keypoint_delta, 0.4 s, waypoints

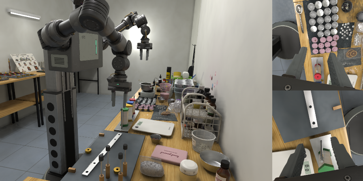R -76 292 880, -2 99 -11, -97 0 26, 48. L 66 91 1444, 0 100 0, 87 0 -49, 40. Base. Camera 461, 1 24 97, 100 -4 0

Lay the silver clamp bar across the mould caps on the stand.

R464533343508501518501500525 L500500500 B500500500
